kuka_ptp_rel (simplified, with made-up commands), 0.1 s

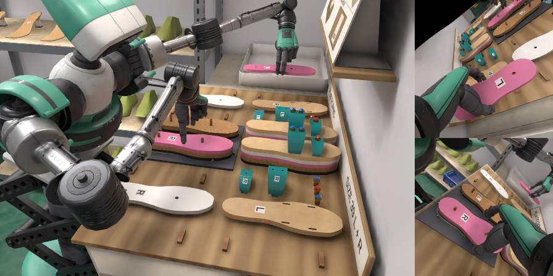R joints 103 32 -67 121 101 -74 -13, 376 54 99, 2 -1 -100, -20 98 -1, 85, tips 15 -4 125, 24 97 125, 7 97 126, -10 41 66, -21 39 60. L joints 126 51 -88 14 114 -115 -104, 549 550 132, 0 2 -100, -22 98 2, 68, tips 15 -5 124, 24 -86 125, 7 -90 125, -10 -42 56, -22 -41 51. Torso joints 94. Base. Camera 703 -742 581, -27 82 -51, 95 32 0

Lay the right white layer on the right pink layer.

R: PTP_REL {A1 -0.02, A2 0.06, A3 0.02, A4 0.03, A5 0.02, A6 0.01, A7 -0.03}
L: PTP_REL {A1 0.01, A2 0.11, A3 0.02, A4 0.25, A5 0.02, A6 0.03, A7 0.15}
L: GRIP(53.2)
SET_base({forward 0.0, left -0.3, turn_left -0.01})
